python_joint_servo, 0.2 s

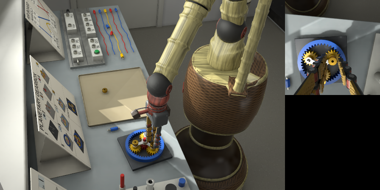R joints -62 15 35 86 0 43 -149, 303 511 85, 0 0 -100, -51 86 0, 29. Torso joints 138. Base. Camera 265 1357 1085, 8 -73 -67, -99 -14 4
arm.servo_j([-1.079, 0.268, 0.609, 1.502, 0.002, 0.755, -2.599])
arm.gripper.move(0.029)
torso.move(0.138)
base.move(0.000, 0.000, 0.000)

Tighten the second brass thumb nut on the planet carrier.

arm.servo_j([-1.080, 0.277, 0.615, 1.500, 0.003, 0.743, -2.617])
